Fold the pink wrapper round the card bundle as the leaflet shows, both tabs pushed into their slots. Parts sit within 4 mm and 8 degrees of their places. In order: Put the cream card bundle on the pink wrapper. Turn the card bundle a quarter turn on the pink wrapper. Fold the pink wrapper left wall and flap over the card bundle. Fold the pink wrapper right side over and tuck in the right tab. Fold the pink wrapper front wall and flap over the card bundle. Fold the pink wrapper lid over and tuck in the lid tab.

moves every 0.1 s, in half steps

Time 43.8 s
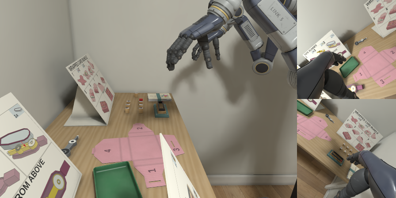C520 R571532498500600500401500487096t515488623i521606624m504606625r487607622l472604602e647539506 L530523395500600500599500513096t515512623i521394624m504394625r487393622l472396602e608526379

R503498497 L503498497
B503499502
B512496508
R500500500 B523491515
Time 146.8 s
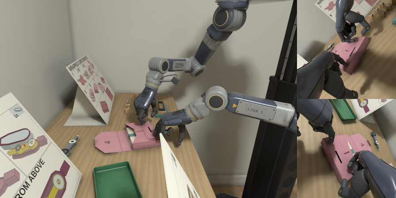C520 R500591443513598513433518428020t517523606i516573609m506543574r490540566l478539560e561547515 L519594413482598506593519469053t515500625i515408625m506456574r490460566l479461559e623563374

R436484464503530497500t499498500 Li500498500
R430490461504532498500
R428494461503532500500e427482459
R425498462501530498500e427476459
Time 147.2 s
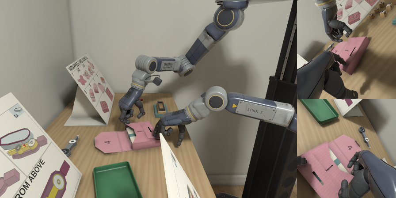C520 R484589435518598512418521446021t516522606i517572608m506543574r490540566l478539560e545545506 L518594413482598506593519469054t515500625i515407625m506456574r490460566l479461559e623563374

R421504463501528498500e430474453
R415508464501528498500e435470447
R414512465502526501500e437466441
R414516465502524501500
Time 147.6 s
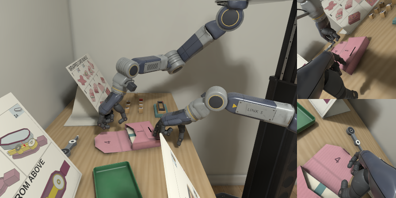C520 R468591427522597509411524462021t516522606i517572608m506543574r490540566l478539560e530538493 L518594413482598506593519469054t515500625i515406625m506456574r490460566l479461559e623563374

R418526469500520500500
R427534474500514500500
R452538485
R475536495500502503500
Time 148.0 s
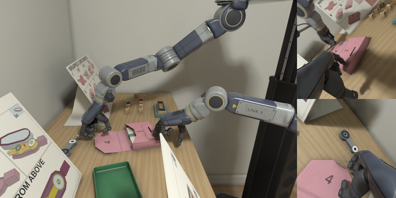C520 R453598421524597507408525472021t516522606i517572608m506543574r490540566l478539560e522532479 L518594413482598506593519469054t515500625i515406625m506456574r490460566l479461559e623563374

R490522502
hold
Li500501500
R502500501
hold
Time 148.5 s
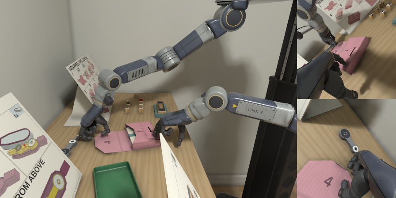C520 R452601421523597507407524472021t516522606i517572608m506543574r490540566l478539560e522532477 L518594413482598506593519469054t515500625i515406625m506456574r490460566l479461559e623563374

hold
R504506501501500498500
R506512502
R509508502500500497500
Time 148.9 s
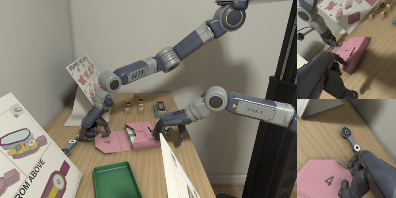C520 R452603421524597507407525472021t516522606i517572608m506543574r490540566l478539560e522532477 L518594413482598506593519469054t515500625i515406625m506456574r490460566l479461559e623563374

R510502503
R510500503 Li500502501
R509500502
R507496501
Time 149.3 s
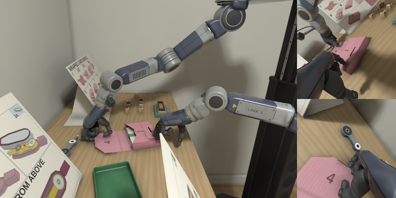C520 R454603422525597507408526472021t516522606i517572608m506543574r490540566l478539560e523533478 L518594413482598506593519469054t515500625i515406626m506456574r490460566l479461559e623563374

R507492501 Li501502500
R507484501
R509478502i500499500
R509474502
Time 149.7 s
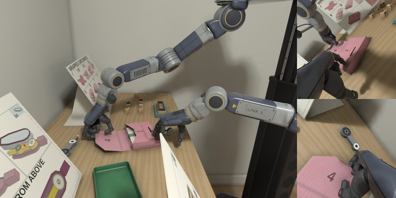C520 R455599422525597507408526472021t516522606i517572608m506543574r490540566l478539560e523534480 L518594413482598506593519469054t515500625i515406625m506456574r490460566l479461559e623563374

R510474503e497494516
R513474503
R515476505
R515476505
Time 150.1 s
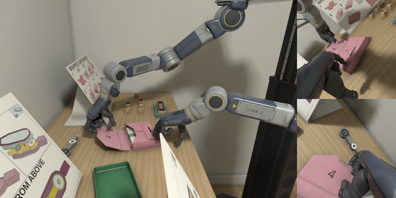C520 R458594423525597507408526472021t516522606i517572608m506543574r490540566l478539560e523533484 L518594413482598506593519469054t515500625i515406625m506456574r490460566l479461559e623563374

R516478503 Li500503501
R511486502
hold
Ri500499499
Li500503500
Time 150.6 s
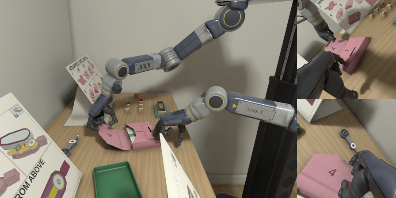C520 R459592424525597507408526472021t516522606i517572608m506543574r490540566l478539560e524534486 L518594413482598506593519469054t515500625i515407626m506456574r490460566l479461559e623563374

R503498500t501504500
R504496501t501505500
R506494502
R507492501
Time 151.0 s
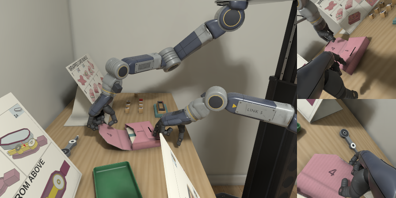C520 R460591424525597507408526472016t517526606i517571607m506543574r490540566l478539560e524534486 L518594413482598506593519469054t515500625i515407625m506456574r490460566l479461559e623563374

R507490501t500502500i500500501
R506490502
R506490502t500502500
R507490501
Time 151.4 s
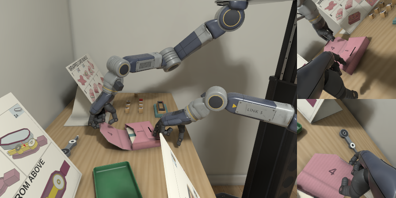C520 R461589424525597507408526472015t517528607i517572608m506543574r490540566l478539560e524534487 L518594413482598506593519469054t515500625i515407625m506456574r490460566l479461559e623563374

R506490500500500503500
R504490501t500501500
R503492503500500503500t500501500
R503498503t501500500i500500499
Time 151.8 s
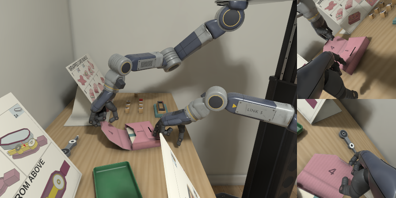C520 R461587425523597507407525472013t517529607i517572608m506543574r490540566l478539560e525534488 L518594413482598506593519469054t515500625i515407625m506456574r490460566l479461559e623563374

R503504503t500501499i501495498m500500499r500500499l500500499
R503502503t501507496i502489495m500500497r500500497l501500497
R504500501t501513494i503484493
R504498501t501513494i502486494m500500497r500500497l501501497
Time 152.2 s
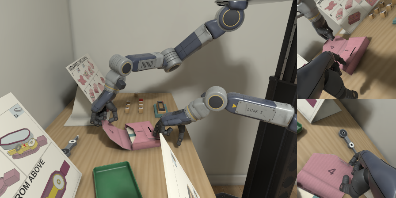C520 R461588425523597507407524472003t518536603i518563604m506543571r490540564l479539557e526535489 L518594413482598506593519469054t515500625i515407625m506456574r490460566l479461559e623563374

Rt501510496i502489496m500500497r500500497l501500497
Rt501506498i501492498m500500497r500500497l500500498
Rt501506499i502492498m500500497r500500497l500500498
Rt501507498i502490497m500500497r500500497l500500498
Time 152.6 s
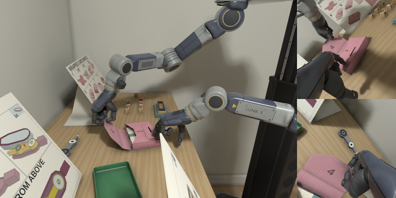C520 R462588426523597507407524472000t519543601i519558604m506543567r490540560l479540555e526535489 L518594413482598506593519469054t515500625i515407625m506456574r490460566l479461559e623563374

Rt501509497i502489496m500500497l500501498
Rt501510496i501487494r500501498l500501498
Rt501511495i500486493m500501498l500501498
Rt501512494i500486492
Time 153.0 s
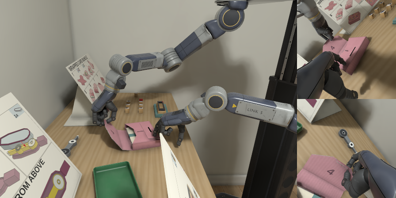C520 R462588425523597507407525472000t519543603i519556606m507544564r490541558l478541552e526535489 L518594413482598506593519469054t515500625i515407625m506456574r490460566l479461559e623563374

Rt502513493m500501499r499501499l500501499
Ri503485491m500501499
R503498500499500502500
R514490502498500506500r500502499
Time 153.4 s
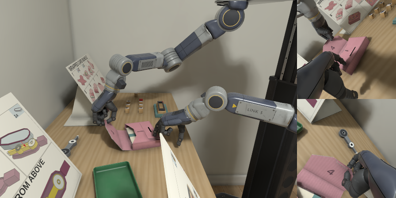C520 R462588425523597507407524472000t518543604i519556607m506545563r490541557l478542551e526535489 L518594413482598506593519469054t515500625i515407625m506456574r490460566l479461559e623563374

R528480508497500510500 Li501503501
R536476510497500513500
R538478511497500513500e532518533
R539482510495500515500e537520534
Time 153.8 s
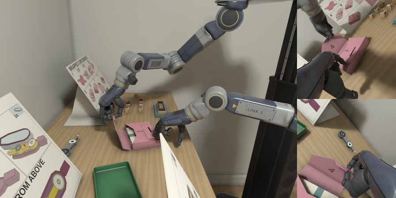C520 R468583427514599505405515472000t518543604i519556607m506545563r490543556l478542551e532539495 L518594413482598506593519469054t515500625i515407626m506456574r490460566l479461559e623563374

R541486511494500516500t502513492i503487491
R542490512494498516500i503487490 Li500503500
R542492512496500517500t502514491i503486490
R545496512496500517500
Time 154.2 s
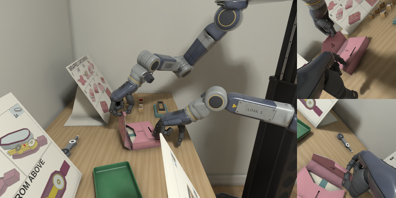C520 R476581430501600500404501472000t518543605i519556607m506545563r490543556l478542551e544546502 L518594413482598506593519469053t515500625i515407625m506456574r490460566l479461559e623563374

R546500511496498517500t501511492i502488492
R546494508497490510500t501505497i501495497e552518519
R544488507500482500500t500500499i499500500
R540494508502474494500t499498500i499502500 Li501502500
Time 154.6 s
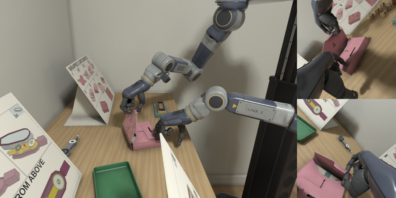C520 R485579432492600497407492465000t519542605i519557607m506545563r490543556l478542551e556551506 L518594413482598506593519469053t515500625i515407625m506456574r490460566l479461559e623563374

R538502509502470494500t499497500i499503500
R535508509502470494500t500496500i500503499
R533512510502468494500t500490499i499510500m500499505r500500503l500500502
R532514509503466497500t499487500i498511500m500499506r500499504l500499503
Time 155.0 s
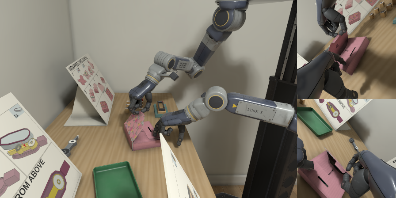C520 R493581434497600498417496444003t518536605i518562607m506545564r490543557l478542551e559548513 L518594413482598506593519469053t515500625i515407625m506456574r490460566l479461559e623563374

R530516508503466497500t499490501i498510500m500500506r500496505l501498506
R525518505504466495500i499506500m500500506r500498505l500499504
R517520504504468495500m500499505r500500504l500500503e481468528 Li500502501
R516522503503468497500i500501500m500499504r500501503l500500502
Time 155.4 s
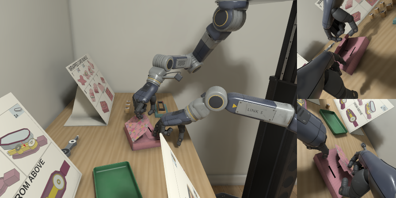C520 R498585435500600500435500424017t517526606i517573607m506544572r490540563l478540557e558542520 L518594413482598506593519469053t515500625i515407625m506456574r490460566l479461559e623563374

R513522503501468498500i500499500r500500502
R509520502498468499500i500498500r500500502 L503504500
R504520501498470499500i500497501m500500501r500500502l501500501 L503502500i501501501
R504516501500482500500i500497501r500500501 L506500500
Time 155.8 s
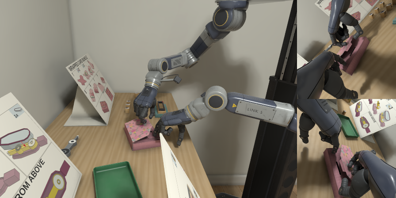C520 R500589436501600500452500412017t517526606i517572607m506543574r490541565l478540558e554537523 L518594413482598506593519469053t515500625i515407626m506456574r490460566l479461559e623563374

R506512500i500497501l500499501 Li501501500
R506510500i500497500l500499501 L507502501
R507508501 L509502502
R504506501 Li500501500
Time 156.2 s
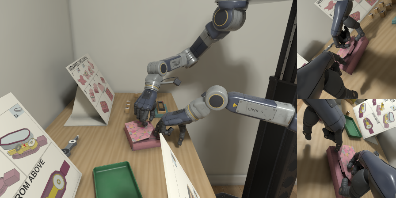C520 R501592436500600500457500410015t517526606i517569608m506543574r490541566l478539560e555537523 L519594413483598506593518469054t515500625i515407626m506456574r490460566l479461559e624563374

R503506500
hold
hold
hold
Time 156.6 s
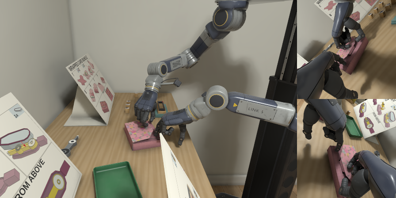C520 R501593436501600500457500410015t517526606i517568608m506543574r490541566l479539560e555537523 L519594413483598506593518469054t515500625i515407625m506456574r490460566l479461559e624563374

L506500500
R503500500
R503502500 L504500501
R503504500
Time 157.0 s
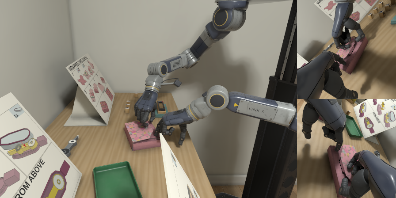C520 R501593436500600500457500410015t517526606i517568608m506543574r490541566l479539560e555538523 L520594413483598505593518469054t515500625i515406625m506456574r490460566l479461559e624563374

R503506500i500501500
R503504500 Li501502500
hold
Li501502500
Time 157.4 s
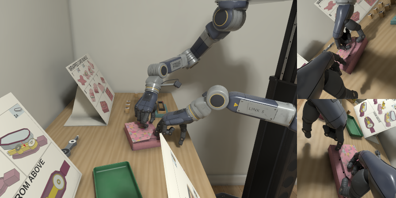C520 R501594436500600500457500410015t517526606i517569608m506543574r490541566l479539560e556538523 L520594413483598505593518469054t515500625i515407625m506456574r490460566l479461559e624563374

hold
hold
R503500500 L501502498
R503502500 L498502499
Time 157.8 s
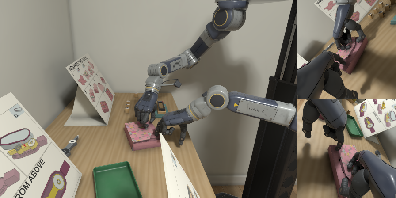C520 R501594436500600500457500410015t517526606i517569608m506543574r490541566l479539560e556538523 L520594413483598505593518469053t515500625i515407625m506456574r490460566l479461559e624563374

L497500497
L497500497
R503504500 L497502497i500501501
R503506500
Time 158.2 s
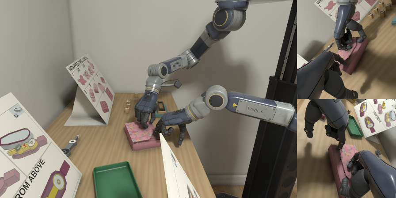C520 R501595436500600500457500410015t517526606i517569608m506543574r490541566l479539560e556538523 L519594413483598506593518469053t515500625i516408625m506456574r490460566l479461559e623563374

R503506500
R503506500 Li499500500
R503506500 Li499499500
R503506500500498500500
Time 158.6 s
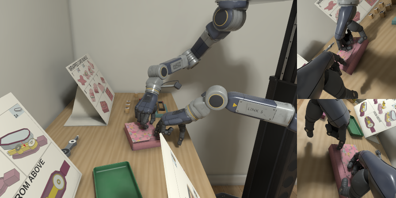C520 R501596436500600500457500410015t517526606i517568607m506543574r490541566l479539560e556538523 L519594413483598506593518469053t515500625i515408626m506456574r490460566l479461559e623563374

hold
Li500499499
R503498500t500495500i499506501 L503500497
R503482505t498487504i497517507 L507484495
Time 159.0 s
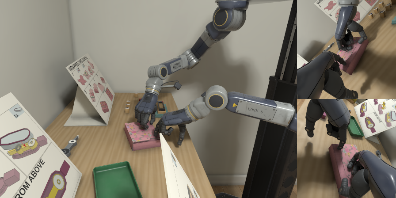C520 R502596436500600500457500410016t517525606i517569607m506543574r490541566l479539560e556538523 L519594413483598506593518469054t515500625i515407625m506456574r490460566l479461559e623563374

R503462515t497484511i497525514 L513462488t500505500i500495500
R503442534t498487510i499511508 L524444476
R503432552t498493506i500502503e512460542 L533436462
R505432562t498498502i501495499e519454545 L536434452
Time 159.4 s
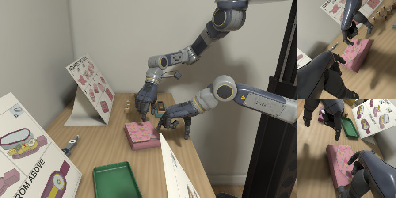C520 R502584444500600500457500410042t515509617i515587618m506543574r490541566l479539560e558532529 L523583408483598505593518469061t515505625i515402625m506456574r490460566l479461559e626563374

R506436563t499499501 L536440449
R504448551t501500500 L529452457
R503464537 L522466469
R503480518 L512482484
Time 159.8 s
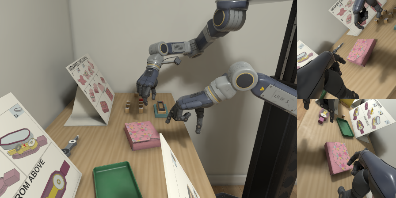C520 R502573455500600500457500410041t514508617i515586618m506543574r490541566l479539560e564525536 L530572399483598506593518469061t515505625i515402625m506456574r490460566l479461559e630562375

R502494504
L501498498
hold
hold
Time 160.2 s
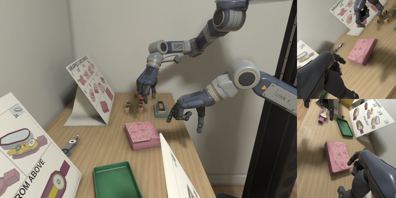C520 R502573456500600500458500409041t515508617i515586618m506543574r490541566l479539560e564525537 L530572398483598505593517469061t515505625i515402625m506456574r490460566l479461559e630562375

hold
hold
hold
hold
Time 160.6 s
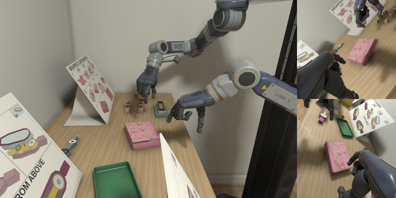C520 R502573456500600500457500409041t515508617i515586618m506543574r490541566l479539560e564525537 L530572398483598505593517469061t515505625i515402625m506456574r490460566l479461559e630562375

hold
hold
hold
hold
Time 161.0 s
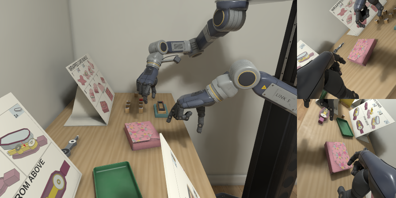C520 R502573456500600500457500409041t515508617i515586618m506543574r490541566l479539560e564525537 L530572398483598505593517469061t515505625i515402625m506456574r490460566l479461559e630562375

done
